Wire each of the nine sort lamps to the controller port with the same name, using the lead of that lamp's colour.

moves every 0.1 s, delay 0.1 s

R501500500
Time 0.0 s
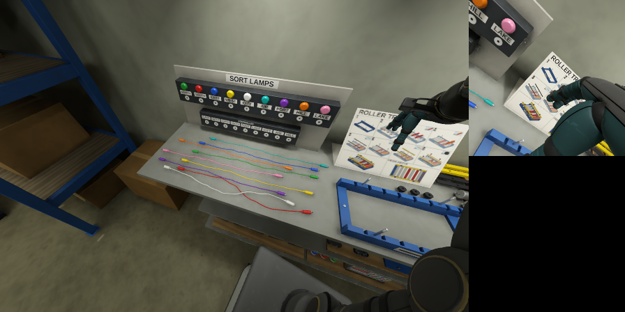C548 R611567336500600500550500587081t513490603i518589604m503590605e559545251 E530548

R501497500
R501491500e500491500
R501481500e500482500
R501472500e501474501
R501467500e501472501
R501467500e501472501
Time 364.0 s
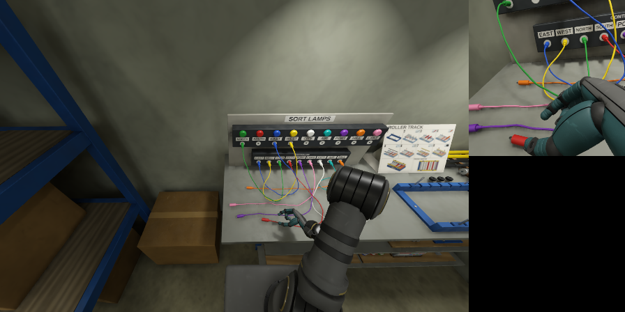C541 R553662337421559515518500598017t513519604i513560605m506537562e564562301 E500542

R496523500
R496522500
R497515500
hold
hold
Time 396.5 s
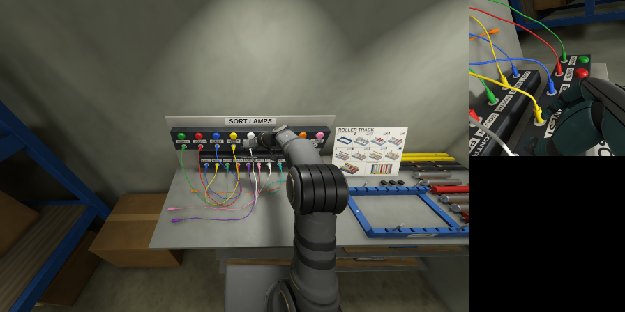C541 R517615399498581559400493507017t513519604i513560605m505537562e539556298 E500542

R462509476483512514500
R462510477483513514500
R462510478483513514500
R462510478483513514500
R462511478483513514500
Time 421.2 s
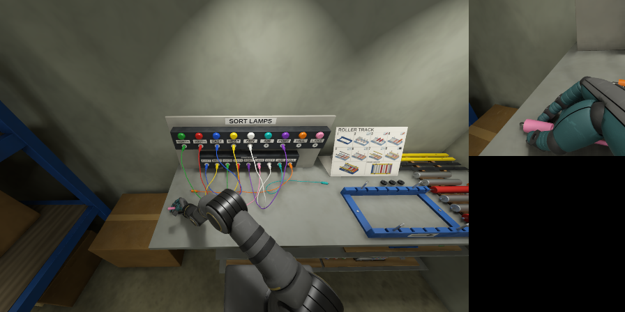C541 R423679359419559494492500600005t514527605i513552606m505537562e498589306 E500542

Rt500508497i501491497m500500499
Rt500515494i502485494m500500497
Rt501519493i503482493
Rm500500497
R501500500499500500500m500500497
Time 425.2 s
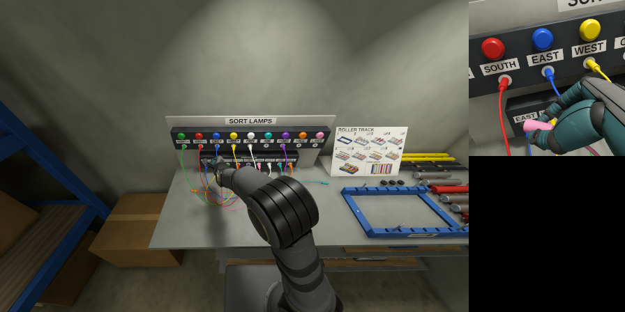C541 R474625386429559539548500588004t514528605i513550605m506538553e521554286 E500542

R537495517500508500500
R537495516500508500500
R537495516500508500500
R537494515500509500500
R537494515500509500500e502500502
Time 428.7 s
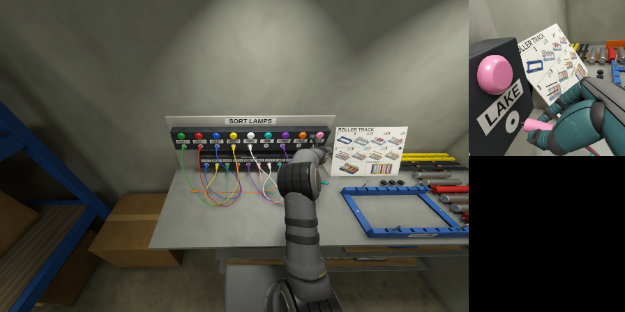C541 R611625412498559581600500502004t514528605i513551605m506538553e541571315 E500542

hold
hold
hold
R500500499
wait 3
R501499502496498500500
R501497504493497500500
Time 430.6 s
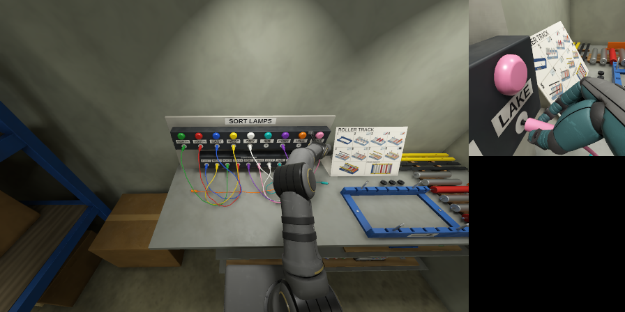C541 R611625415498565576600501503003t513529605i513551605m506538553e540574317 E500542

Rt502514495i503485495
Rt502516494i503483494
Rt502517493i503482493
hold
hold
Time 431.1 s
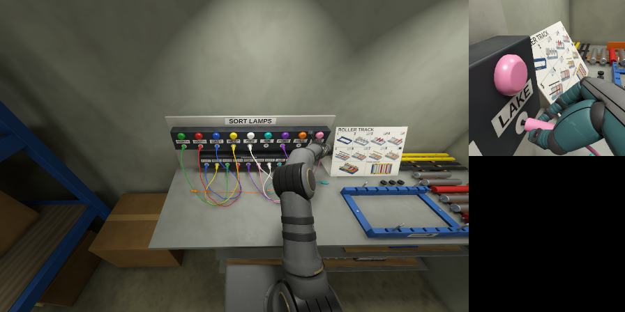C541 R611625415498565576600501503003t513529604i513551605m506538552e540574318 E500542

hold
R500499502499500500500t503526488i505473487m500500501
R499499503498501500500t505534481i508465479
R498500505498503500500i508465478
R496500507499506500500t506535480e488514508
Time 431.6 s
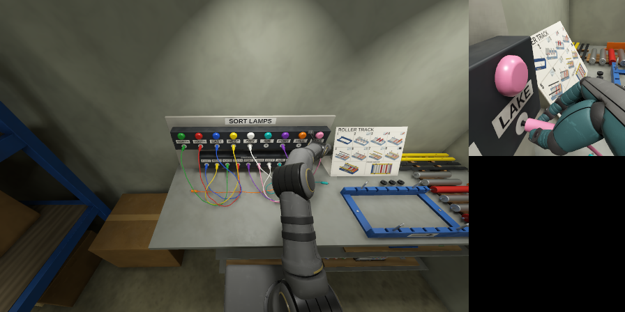C541 R611625415498566575600501502002t513530604i513550605m506538553e539575318 E500542

R495499509500508500500t505534480m500500499
R494499510500508500500
R495500509
hold
hold
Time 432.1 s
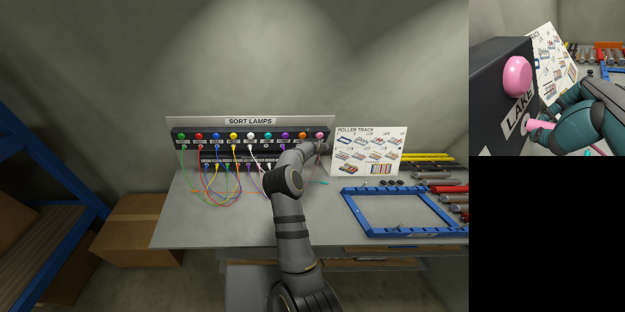C541 R610625417505566575600501493001t512531604i513551605m506538552e535580321 E500542

hold
hold
R498501508502497500500
R498501509503496500500
R497501510
R496501511502499500500
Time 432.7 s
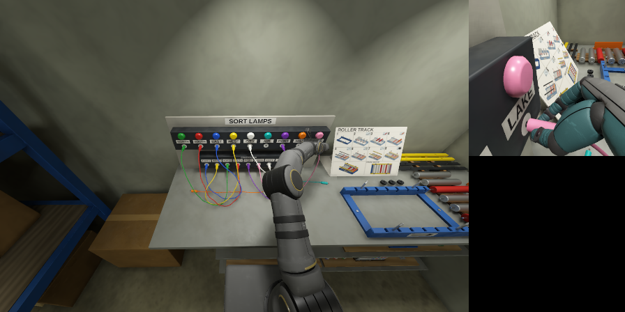C541 R610625417505566575600501493001t512531603i513551605m506538552e535580321 E500542

Rt508532481
hold
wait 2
R497500506t506525488i506471486
R497500504t502509497i502489497
R498500503t500499500i500501500
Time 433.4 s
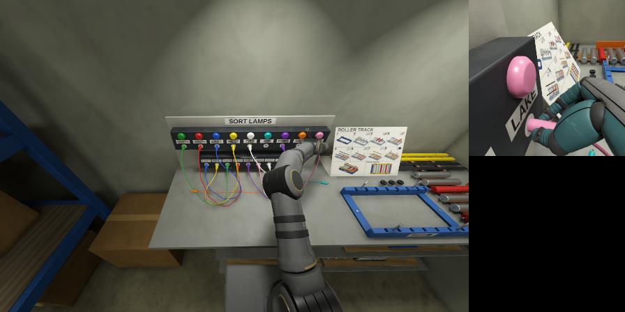C541 R610625418505565576600501493001t512532603i513552606m506538552e535581322 E500542

R499501501t500498500
R500501500t501497500i500500499
Rt500497500i500500499
Rt500493500i500503499m500500501
Rt500491501i500506500m500499505
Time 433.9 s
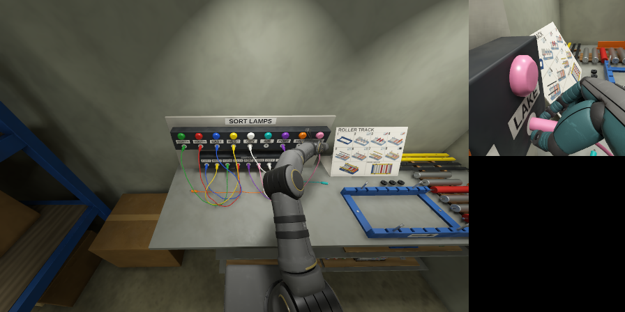C541 R610625418504564576600501494006t511528603i512556606m506538552e535580321 E500542

Rt501492501i500506500m500500506
Ri500502500m500500505
R501496496i500499500m499500505
R500491489
R499485480
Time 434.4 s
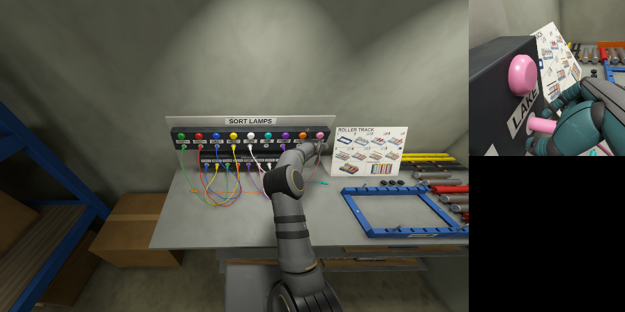C541 R610625417504564576600501494017t512520604i512561605m506537559e535580320 E500542

R497479472
R492478468500499500500m500500501
R484480466500496500500
R471485470500493500500
R458490476500489501500m500500501
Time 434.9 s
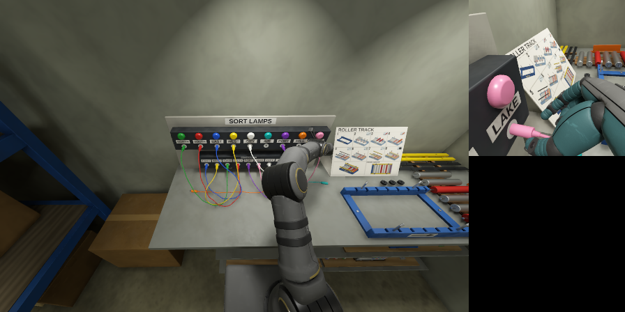C541 R608618407503564577600500496017t512519604i512560605m505537561e532569312 E500542

R446495484500487501500
R439498491500485501500
R435500496500484501500
R434501499500483501500
R434504500500483501500
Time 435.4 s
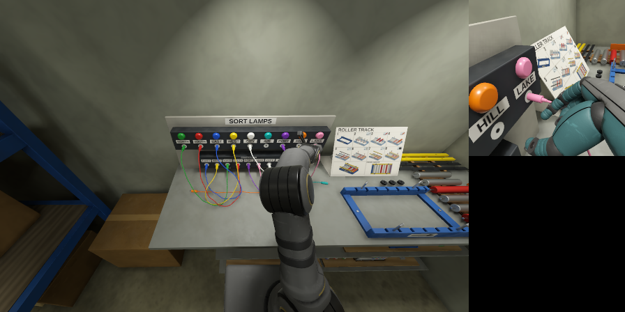C541 R587615401490564576599501513017t512519604i512560605m505537562e527558299 E500542

R434506500501482501500
R434509500501482501500
R434510500501483501500
R434513500501483500500
R434514500501483500500
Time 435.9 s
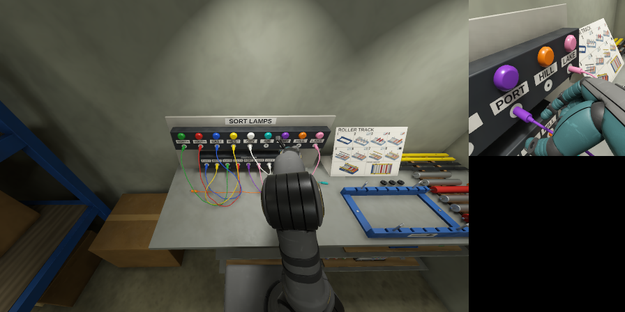C541 R560617400471563572593502536017t512519604i512560605m505537562e526553290 E500542

R435515500500483501500
R435515500500483501500
R435516498500483501500
R434516496501483501500
R435517490501482501500
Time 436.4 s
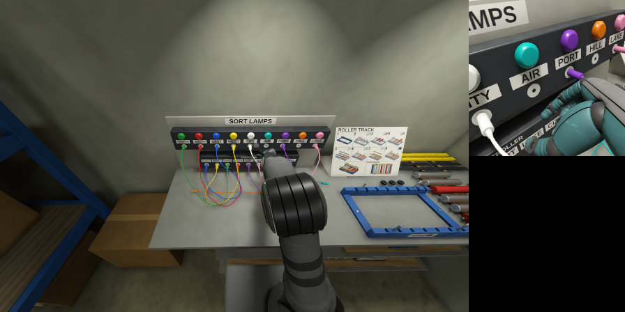C541 R533624400455562564583502556017t512519604i512560605m505537562e525553289 E500542

R435519481501482501500
R442519475501484501500
R451517473501487501500i500498500e494499494
R461515475500489501500e493500494
R467514476500490501500e494500495
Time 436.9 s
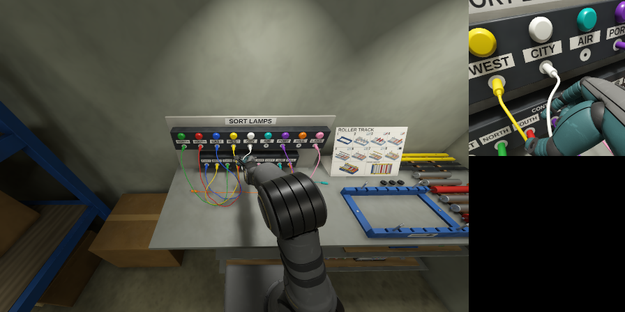C541 R508631393441561554568501573017t512519604i512561606m505537562e524553288 E500542

R469514477500491500500
R470515478500491500500
R470516478500491500500
R471516479500491500500
R471516477500492501500
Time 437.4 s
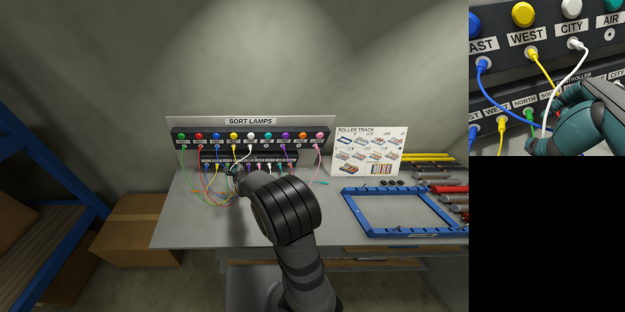C541 R495637384435561546558501581016t512519604i513560606m505537562e522553287 E500542

R471516474500492501500
R471517471500492501500
R472517470500491500500
R471518469501491500500
R472518470501491500500
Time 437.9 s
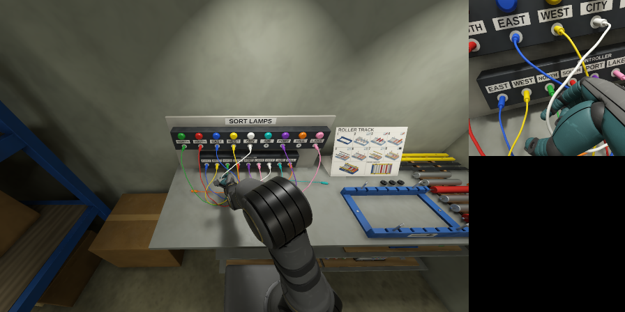C541 R483643373430560538549501587016t512519604i512560606m505537562e518554286 E500542

R471519470500491500500i500499499
R471519471500491500500
R469519470500491500500i501495499
R468521467500491500500i502490499
R467521466500491500500i502487500
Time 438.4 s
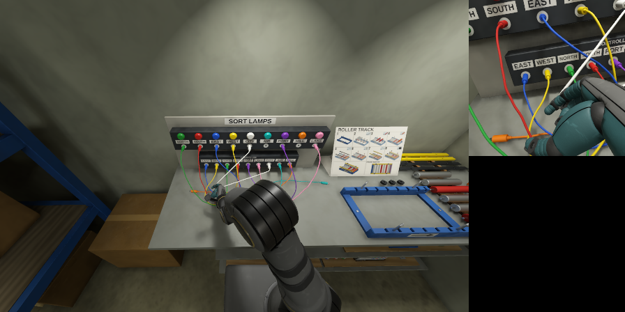C541 R472650361426560531539501592021t512519604i511569605m505537562e513557286 E500542

R473520470500491501500i500497500
R472521473500491501500i499501501e478514499
R468525477500490501500
R468527486500491500500
R472527498500492500500
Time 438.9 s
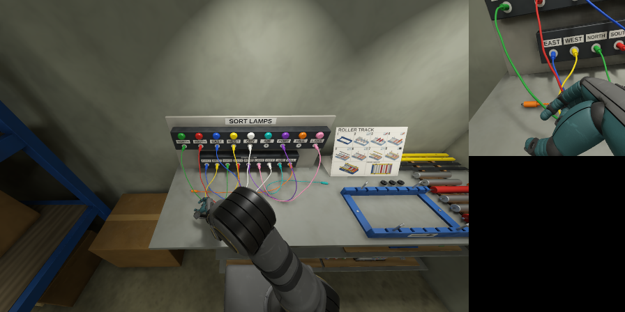C541 R459659349422559521526501596016t512519604i513560605m505537562e505562286 E500542

R480524512500494500500
R488520526
R493518536
R496516542
R498515541
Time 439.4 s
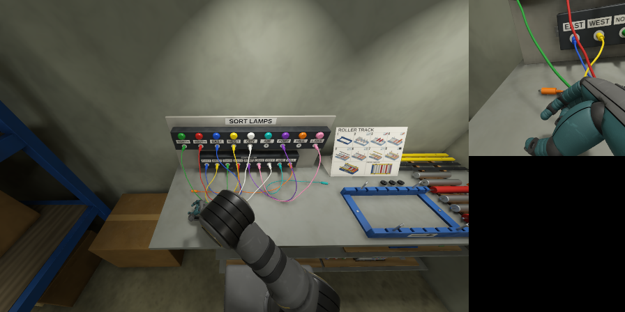C541 R451669353421559515519500598017t512519604i513560606m505537562e499572293 E500542

R499512535
R500508525e498515511
hold
R501501506
hold
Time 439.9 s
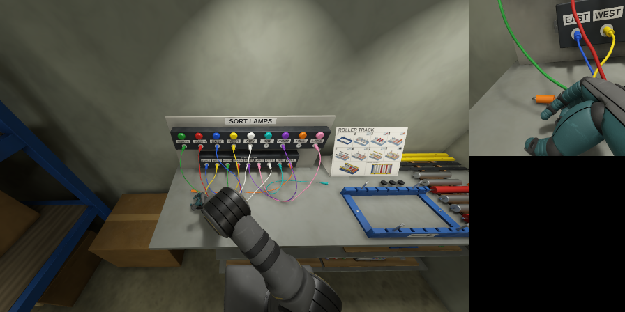C541 R450674366421559515519501598017t512519604i513560606m505537562e498579299 E500542

hold
hold
R501499512
R501498524501501501500
R501497537
R501498544
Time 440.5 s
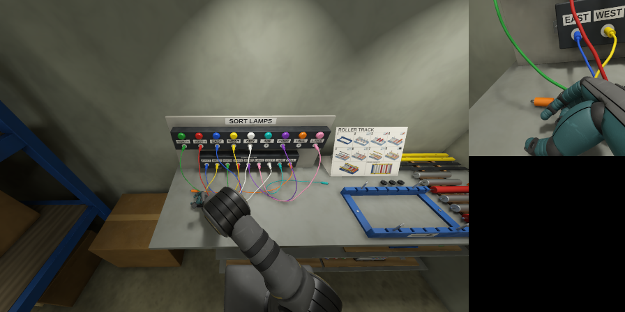C541 R450674369421559515519500598017t512519604i513560606m505537562e498580301 E500542

R499502544
R498506539
R496511526
R495514514
R496514506
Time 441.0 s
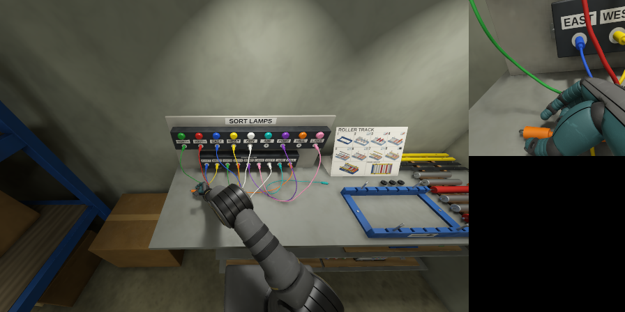C541 R449675385420559516519500598017t512519604i513560606m505537562e501587308 E500542

R498512502
R499507501
hold
hold
hold
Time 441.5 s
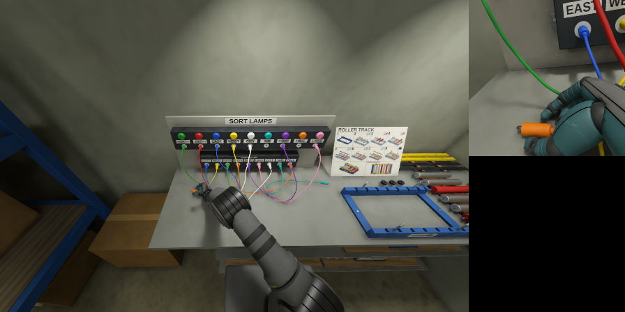C541 R447679386420558516520500598016t513519604i513560606m505537562e500591310 E500542

hold
hold
Rt500503501i500495500
Rt500504500i500494500
R501501500t499505500i500494500
Rt499505500i500493500
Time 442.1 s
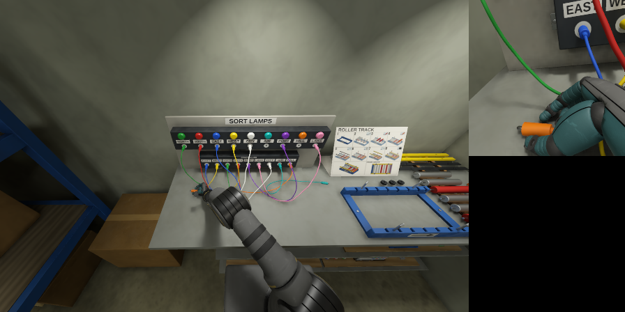C541 R447679386420558516520500598012t513522605i513556606m505537562e500592310 E500542

Rt499504500i500493500
Rt499505500i500493500
Rt499505500i501492500
Rt500505499i501492498
R500502499t501513496i503485495m500500498
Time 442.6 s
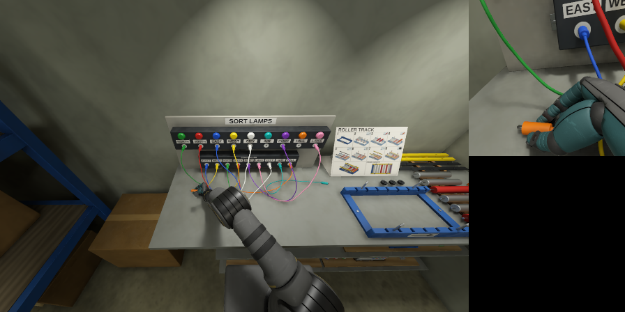C541 R447679386420558516520499598005t513526605i513550607m505537562e500592310 E500542

Rt501521493i504478491m500500497
Rt501522492i504478491
Rm500500497
hold
Rm500500497
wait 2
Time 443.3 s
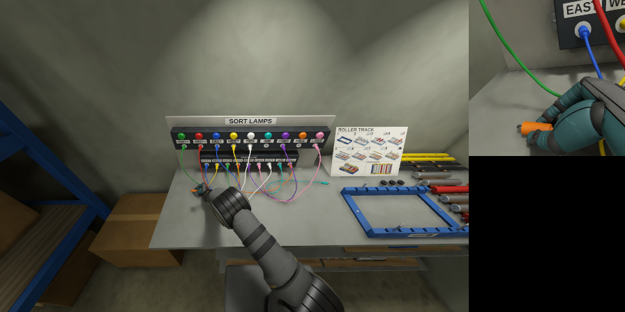C541 R447679386420558516520499598003t514527605i513548606m505537557e500592310 E500542

Rm500500498
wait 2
Rm500500498
R501500498
R502498491e495494493
R502495482
R503492472t501520493i504479491m500501499
R505489464500498500500t501515495i503484494
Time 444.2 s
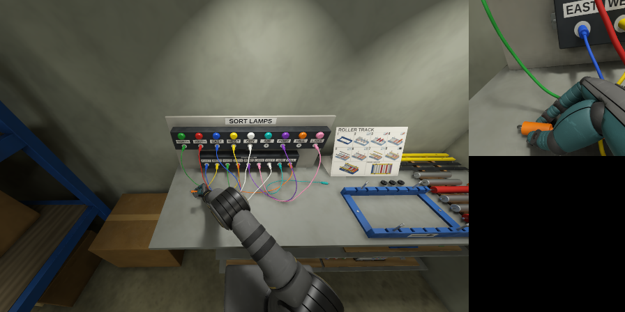C541 R448679383420559516519500598003t513527605i513548606m505537553e499589307 E500542

R508490456500494500500t500511497i502488496
R510492449500491500500
R511494444500488500500t500514496i502486495
R512495442500487500500t501516495i503484494e504479487
R513495441500486501500t501518494i503482493e503481487
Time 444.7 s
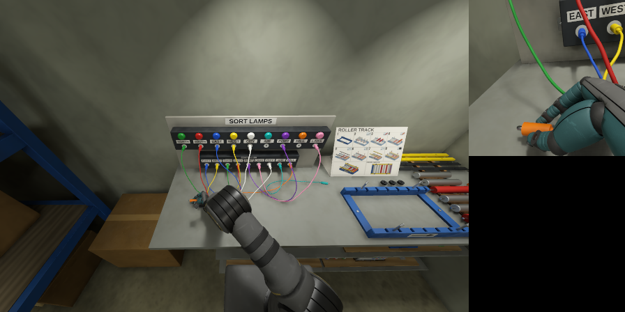C541 R450676367420559510512499599005t513526605i513548606m505538553e499581303 E500542

R515494443499485501500t502520494i503480492
R518494446499483501500t503521493i502479491
R521494451499481500500
R525494455500478500500t504521492
R527493458500476500500
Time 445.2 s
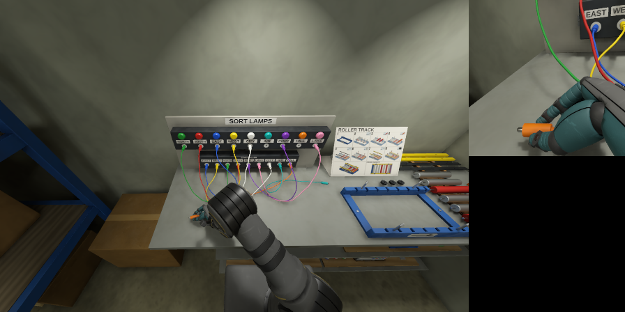C541 R456674344419559493491499600004t511527605i513548606m505538553e502574299 E500542

R529493461499475500500e512493505
R528493465499476500500e510495504
R524495471499480500500
R518496479499485501500
hold
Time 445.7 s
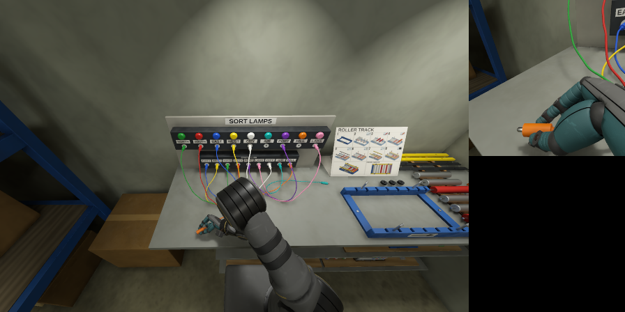C541 R467671327426559467459500591004t511527605i513548606m505538553e507570301 E500542

Rt503517495i503482493
R502499499500498500500t502512497i502487496
R501499500t503511497i501488496
hold
hold
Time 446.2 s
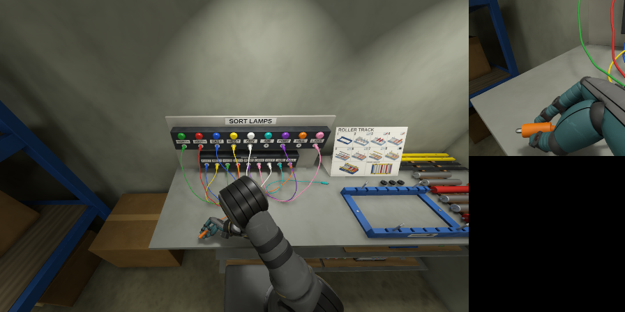C541 R469671325428558463454500589004t511526605i514548607m505538553e507570301 E500542

R501500500
R504498502500501500500
R514491506500506500500
R526483513500511500500
R538475521500516500500
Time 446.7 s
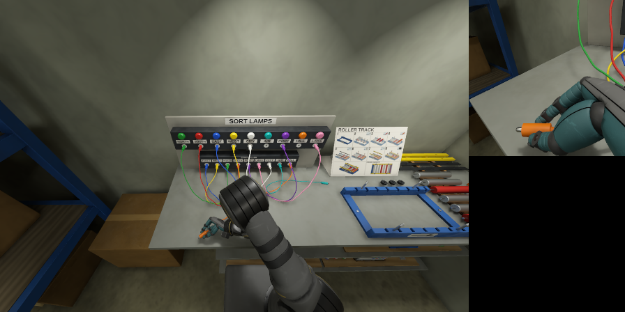C541 R470670325427558464455500589005t511526605i514548607m505538553e508570301 E500542

R546471528500519500500
R549470533500520500500e527476489
R550471537500520500500
R549473541500519500500
R548474545500518500500
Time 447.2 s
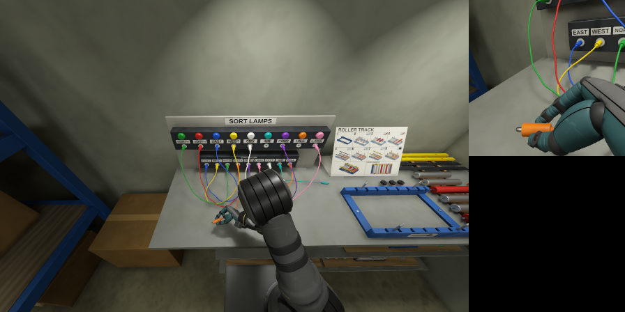C541 R486659336421559482478500598005t511526605i514548607m505538553e518561298 E500542

R547474547500518500500
R547474549500518500500t503512497
R547475550500518500500
R547475551500518500500
R547474552500518500500e509497499
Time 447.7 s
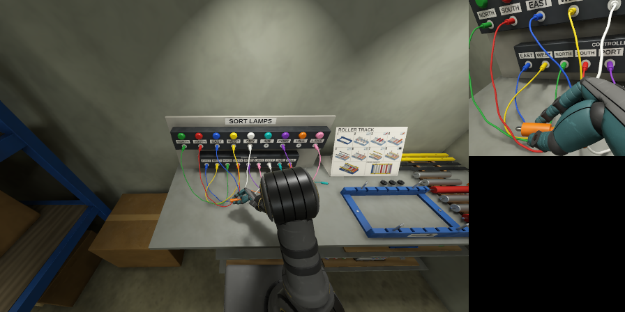C541 R505649355419559502503500600005t512526605i514548607m505538553e527556295 E500542

R547473552500519500500
R546472551500520500500
R546471550500521500500t501515496i501486495
R546470548501523500500t501517495i501484494
R547468546501524500500t502518494i503482493
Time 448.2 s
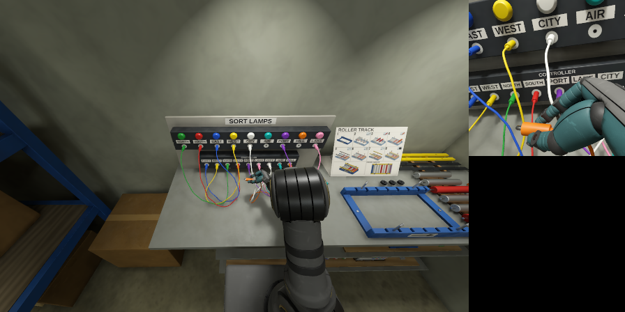C541 R525638379423559525531501595005t512526605i513548606m505538553e531555295 E500542

R546468544501524500500t502520493i504481492
R547467542500524500500t502522492i504479491
R547468537500524500500i504478491e501500500
R546468532500524500500
R545469523500524500500t503522492
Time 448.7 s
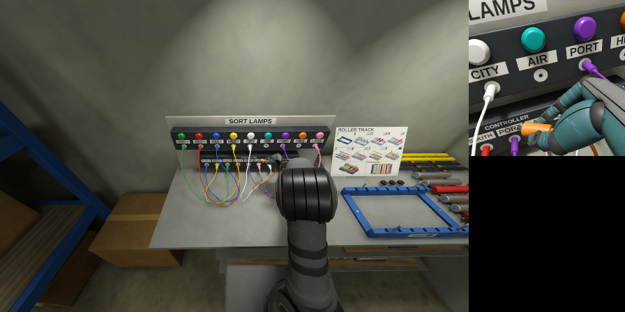C541 R542626395433558546557500582004t512526605i514548606m505538553e533554294 E500542

R545471516500525500500
R545476512500525500500
R544483510500525499500t503517495i502483494
R543491505500526499500t503515496i502485495
R543499499500526500500t503512497i502487496
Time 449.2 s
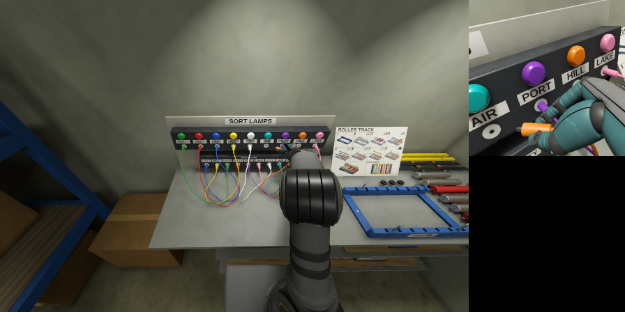C541 R562615403455559567583500556004t512526605i513548607m505538553e533553293 E500542

R542503494500527500500t502514496i502486495
R541506491500527500500t502513496i502488496
R540506491500526499500t502515495i503486495
R538507494501525499500t502517495i503484494
R534508499501522499500t502518494i502482493
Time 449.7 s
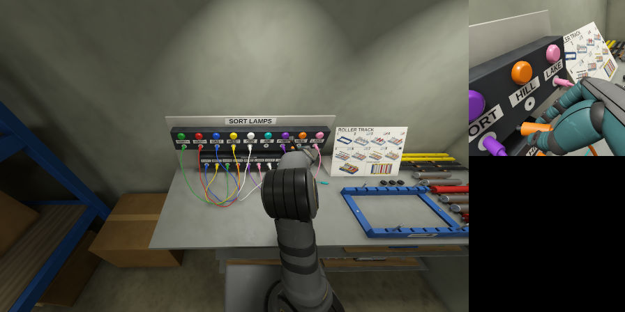C541 R578617401479559578597501526005t512526605i514548607m505538553e526557297 E500542

R527511506500518500500t501513497i500488496
R518514516500512500500t502513497
R511516525500508500500
R505516528
R502513525
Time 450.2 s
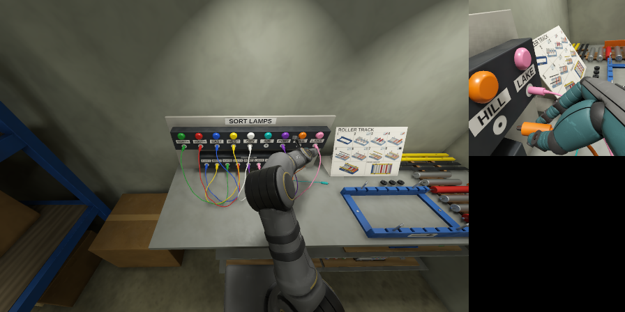C541 R589621404498559581600500503005t512526606i513548607m505538553e521566306 E500542

R501508516
hold
hold
hold
hold
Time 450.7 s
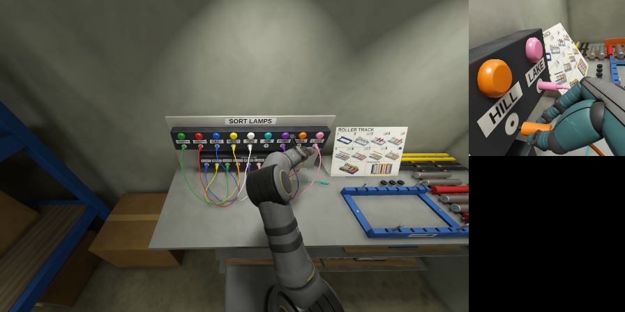C541 R589625411499559581600500501005t512526606i513548607m505538553e522570311 E500542

R501500502499505500500
R501500504498509500500
R500500506498509500500e500506505
R500499507
R500499506
R501499506500502500500
